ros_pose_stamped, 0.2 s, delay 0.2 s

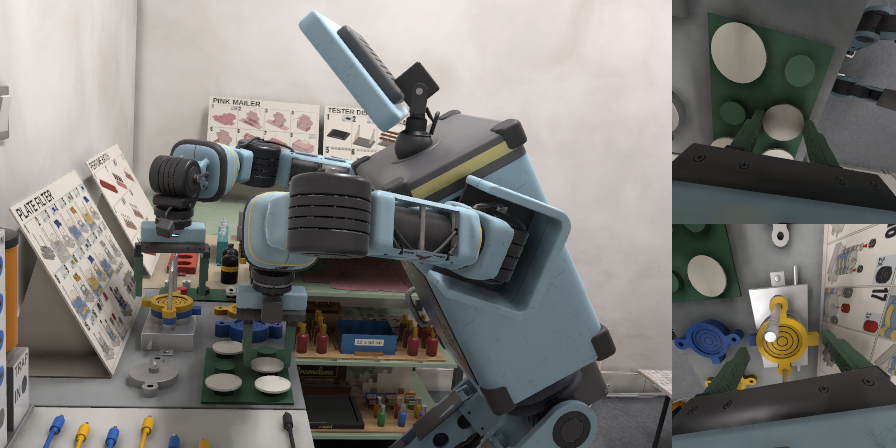R 559 -17 92, 0 0 -100, 99 14 0, 101. L 386 144 30, 0 0 -100, -100 0 0, 55. Base. Camera 467 1206 484, -16 -97 -20, -99 14 9
right_pose: {position: {x: 0.5592, y: -0.0169, z: 0.0920}, orientation: {x: 0.655, y: 0.756, z: -0.001, w: 0.002}}
right_gripper: {position: 0.1010}
left_pose: {position: {x: 0.3864, y: 0.1443, z: 0.0295}, orientation: {x: -0.706, y: 0.708, z: 0.002, w: 0.000}}
left_gripper: {position: 0.0550}
base: {forward: 0.0000, left: 0.0000, turn_left: 0.000}

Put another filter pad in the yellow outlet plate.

right_pose: {position: {x: 0.5141, y: -0.0271, z: 0.1054}, orientation: {x: 0.528, y: 0.849, z: 0.001, w: 0.002}}
left_pose: {position: {x: 0.3863, y: 0.1442, z: 0.0295}, orientation: {x: -0.706, y: 0.708, z: 0.002, w: 0.001}}
left_gripper: {position: 0.0517}
base: {forward: 0.0000, left: 0.0002, turn_left: 0.000}
